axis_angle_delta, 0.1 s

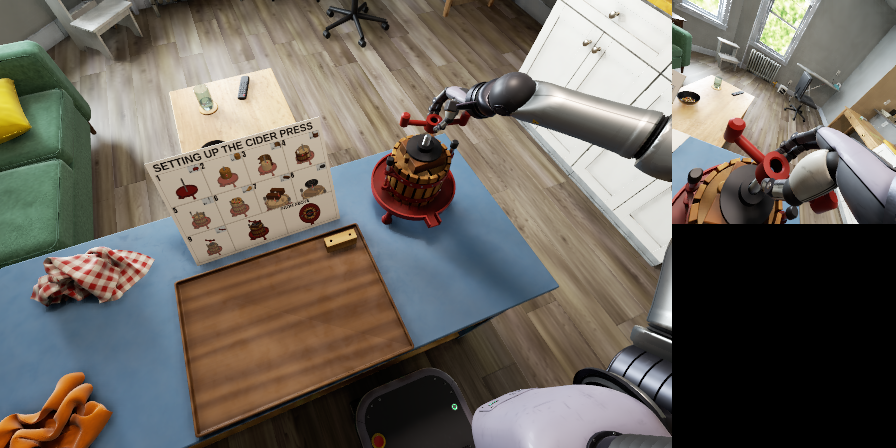R 659 -157 315, 16 28 -95, 95 -30 7, 29, tips 13 19 105, 20 60 106, 5 60 105, -9 36 47. Base. Camera 202 254 850, 46 -17 -87, -35 -94 0

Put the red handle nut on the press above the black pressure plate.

position: 0.1 0.1 -0.8; rotation: -0.52 0.86 0.02 0.5; gripper: 1.4; thumb: 0.3 2.0 -0.6; index: -0.2 -1.6 -0.4; middle: 0.0 -0.3 -0.1; ring: 0.0 -0.1 0.0
